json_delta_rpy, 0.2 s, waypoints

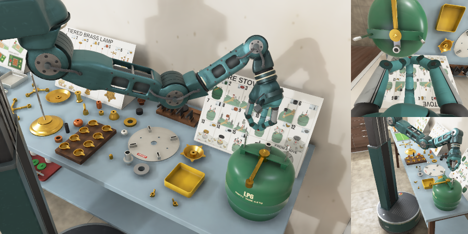R 636 -167 273, -1 1 -100, -23 97 1, 2, tips 0 -7 152, 9 5 152, -9 5 152. Base. Camera 113 -849 928, 27 75 -61, 94 -34 0

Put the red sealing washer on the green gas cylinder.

{"arm": {"position": {"x": -4.8, "y": -37.7, "z": -5.5}, "rotation": {"roll": -0.6, "pitch": -0.5, "yaw": -8.7}, "grip": 0.04, "thumb": {"thumb_x": 0.0, "thumb_y": 14.4, "thumb_z": -8.5}, "index": {"index_x": -19.5, "index_y": -11.5, "index_z": -13.5}, "middle": {"middle_x": 19.5, "middle_y": -11.5, "middle_z": -13.5}}, "base": {"forward": -0.3, "left": 0.0, "turn_left": 0.0}}
